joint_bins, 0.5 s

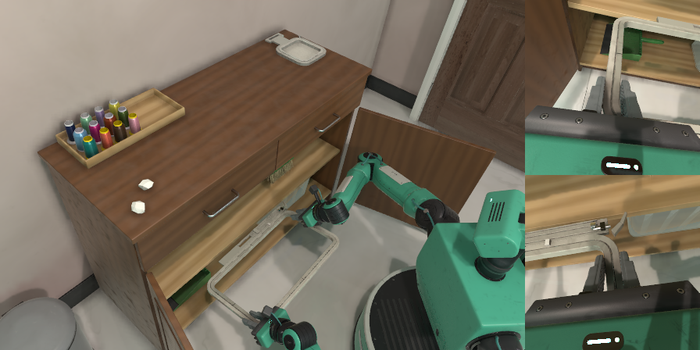R joints 39 68 -40 136 -149 108 88, 498 -424 422, 51 -50 -70, -69 -73 1, 23. L joints 68 29 -68 101 -131 53 28, 695 -9 437, 60 -56 -57, -69 -73 -1, 23. Torso joints 47. Camera 765 570 1652, -9 -70 -71, -100 6 6

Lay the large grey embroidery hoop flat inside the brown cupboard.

135 123 123 84 103 98 108 0 133 89 122 56 137 83 96 0 127
